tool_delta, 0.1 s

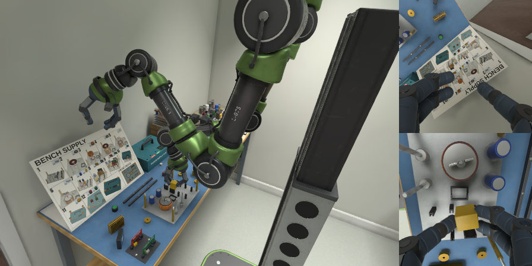R -54 667 781, -10 99 7, -93 -11 34, 20, tips 0 -18 143, 12 20 145, -12 20 145. L -289 314 628, -35 93 13, -89 -29 -36, 31, tips 0 25 145, 12 -23 146, -12 -23 146. Base. Camera 1556, 4 46 89, 100 -9 0

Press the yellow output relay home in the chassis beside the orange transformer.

R520495521505499518485t500530484i500470485m500471485 L500500500500500500499t500500500i500500500m500500500 B500500500
